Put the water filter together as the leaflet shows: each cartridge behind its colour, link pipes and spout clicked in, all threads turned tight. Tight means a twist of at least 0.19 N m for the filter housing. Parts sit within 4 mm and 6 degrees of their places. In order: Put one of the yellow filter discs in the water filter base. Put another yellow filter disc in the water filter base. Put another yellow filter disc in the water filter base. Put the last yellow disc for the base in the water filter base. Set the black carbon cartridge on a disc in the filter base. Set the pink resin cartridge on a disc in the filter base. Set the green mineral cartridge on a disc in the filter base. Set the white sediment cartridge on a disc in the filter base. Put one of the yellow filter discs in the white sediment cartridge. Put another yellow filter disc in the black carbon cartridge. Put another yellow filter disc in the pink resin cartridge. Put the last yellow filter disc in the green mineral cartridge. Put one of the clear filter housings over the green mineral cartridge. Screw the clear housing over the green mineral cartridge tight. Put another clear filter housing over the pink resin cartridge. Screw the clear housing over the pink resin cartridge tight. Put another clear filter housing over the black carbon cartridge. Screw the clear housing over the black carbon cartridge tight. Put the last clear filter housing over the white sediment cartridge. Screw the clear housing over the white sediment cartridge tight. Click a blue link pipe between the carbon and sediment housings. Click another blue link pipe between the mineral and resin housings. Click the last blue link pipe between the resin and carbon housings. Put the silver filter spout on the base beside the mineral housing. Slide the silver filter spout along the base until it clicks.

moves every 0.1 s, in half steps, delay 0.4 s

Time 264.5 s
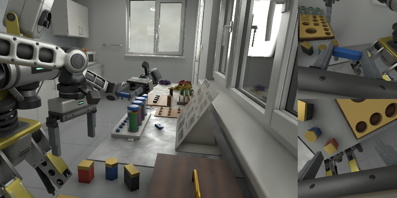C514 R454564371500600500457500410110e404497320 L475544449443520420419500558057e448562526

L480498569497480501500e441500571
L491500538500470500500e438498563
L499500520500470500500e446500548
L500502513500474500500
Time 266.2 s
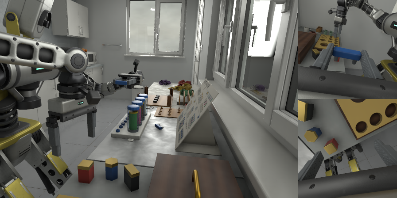C514 R454564371500600500457500410110e404497320 L470538472475500403403500525057e420566550

L503522515500462500500e422504511
L503522515500462500500e423506505
L503522515500462500500e425510497
L503522515500462500500e426512491
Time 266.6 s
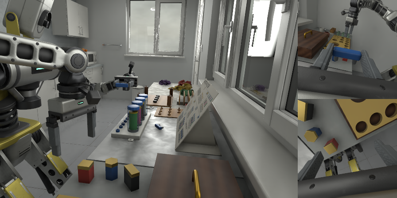C514 R454564371500600500457500410110e404497320 L470542474494500400400500506057e410567553

L502522517500464500500e428510487
L504522518500462500500e430508484
L504522518500462500500e430504482
L502522517500462500500e431500480
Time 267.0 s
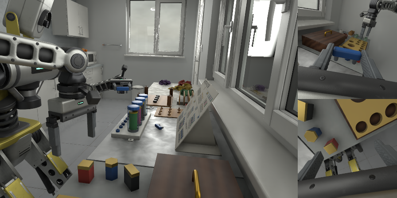C514 R454564371500600500457500410110e404497320 L471547478527500404404500473057e390569553

L502522519500462500500e434496479
L502524519500462500500e438492481
L501524521499462502500
L501524521499462502500
